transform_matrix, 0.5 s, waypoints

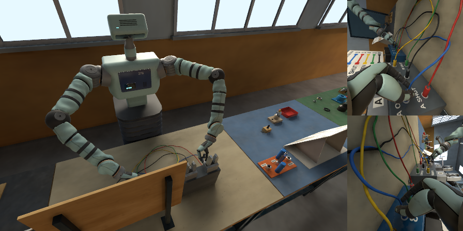R 548 -137 51, 59 3 -81, -1 100 4, 4, tips 13 28 105, 13 52 105, 5 36 62. L 547 256 102, 59 -2 -81, -1 100 -3, 3, tips 13 -28 105, 13 -50 106, 5 -37 63. Base. Camera 957 -119 863, -71 30 -64, 37 93 3
right matrix: -0.809 -0.010 0.587 0.548 0.013 0.999 0.034 -0.137 -0.587 0.036 -0.809 0.051; gripper: 0.004; thumb: 0.013 0.028 0.105; index: 0.013 0.052 0.105; middle: 0.005 0.036 0.062
left matrix: -0.810 -0.009 0.586 0.547 -0.027 0.999 -0.021 0.256 -0.586 -0.033 -0.810 0.102; gripper: 0.003; thumb: 0.013 -0.028 0.105; index: 0.013 -0.050 0.106; middle: 0.005 -0.037 0.063
base: 0.000 0.000 0.000

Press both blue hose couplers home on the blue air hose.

right matrix: -0.840 -0.009 0.542 0.550 0.006 1.000 0.026 -0.139 -0.542 0.025 -0.840 0.053; gripper: 0.000; thumb: 0.013 0.036 0.103; index: 0.014 0.043 0.104
left matrix: -0.837 -0.011 0.548 0.548 -0.023 1.000 -0.015 0.257 -0.547 -0.025 -0.836 0.103; gripper: 0.001; thumb: 0.013 -0.031 0.105; index: 0.014 -0.046 0.105; middle: 0.005 -0.037 0.062
